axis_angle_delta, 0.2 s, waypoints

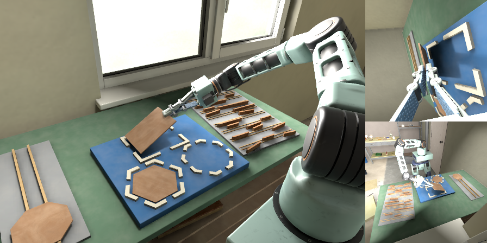R 593 -117 128, 34 82 -45, -4 -47 -88, 3. Base. Camera -25 387 620, 61 -57 -55, -66 -75 4

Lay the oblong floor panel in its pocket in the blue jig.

position: -0.4 -0.8 -0.2; rotation: 0.22 0.72 0.66 0.3; gripper: 0.2
base: 0.0 0.0 0.0
